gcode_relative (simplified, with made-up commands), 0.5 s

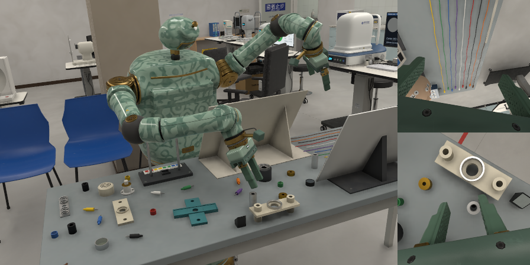R 667 -30 95, 35 24 -90, 56 -83 0, 43. L 504 399 314, -15 45 -88, -90 30 31, 110. Base. Camera 1423 -618 603, -83 44 -34, 49 87 -7

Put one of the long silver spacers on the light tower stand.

T1 G91 G1 X-1.3 Y-14.5 Z-23.1 A0.1 B-0.2 C0.0 S42.9
